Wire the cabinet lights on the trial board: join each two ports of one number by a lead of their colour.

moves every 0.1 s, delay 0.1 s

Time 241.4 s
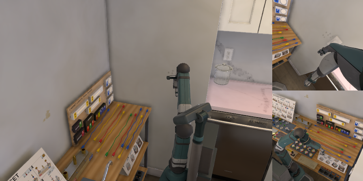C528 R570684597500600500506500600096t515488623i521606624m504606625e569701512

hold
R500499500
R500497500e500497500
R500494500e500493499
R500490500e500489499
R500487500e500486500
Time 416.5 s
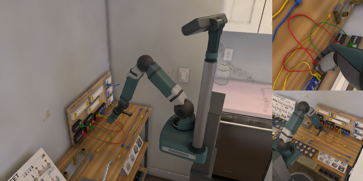C528 R456750602487564576432550447001t513536624i516558625m507545563e515620561

R464514471506477491500
R461519473506479492500
R460523477505481493500
R461521486504485494500
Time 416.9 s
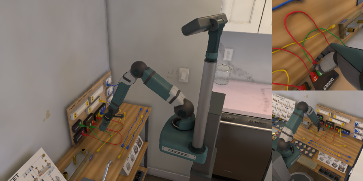C528 R437758590469560574463564433001t513536624i516558625m507545563e504631555

R464516495503489496500
R472509500
R481504502
R490501501500500500500t504515495i502486495
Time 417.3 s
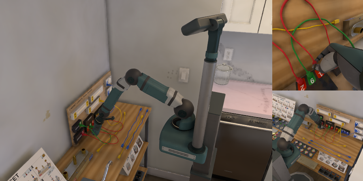C528 R425763590464559572472567431001t513536624i516558625m507545563e498639554

R497500500t503510497i501491497
Rt503508498i501493498
hold
hold
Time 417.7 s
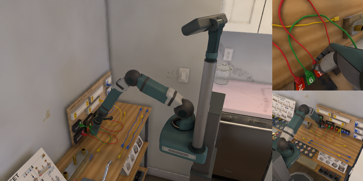C528 R424763590464559572472567431002t514535624i516558625m507545563e498640554

R496500501500498497500
R493500502499497493500
R495500501
hold
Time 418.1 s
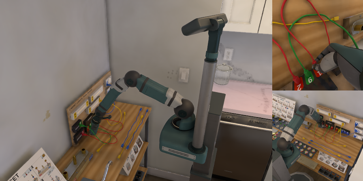C528 R422763591466562571478568430002t514535624i516558625m507545563e497642555

R500499500500500500500
hold
hold
R497500501
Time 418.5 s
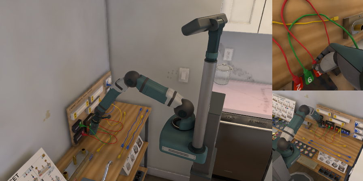C528 R422763591466562571478568430002t514535624i516558625m507545563e497642555

R495499502
R495499502
R496500502
R496500502
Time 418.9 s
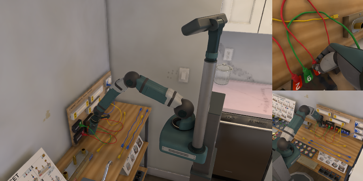C528 R420763592466562571478568430002t514535624i516558625m507545563e496643555

R495500502
R495500503t500510497i502490497
R495499504t500512496i502488496
R496499502t499510497i501490497
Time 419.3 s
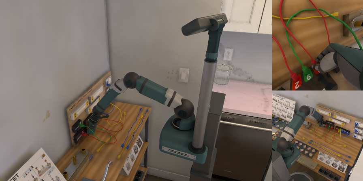C528 R419763592467562571478568430002t515535624i516558626m507545563e496644555

R497499501t499508498i501491497
Rt500510497i502489496
Rt499512496i502487495
Rt500514495i502486495
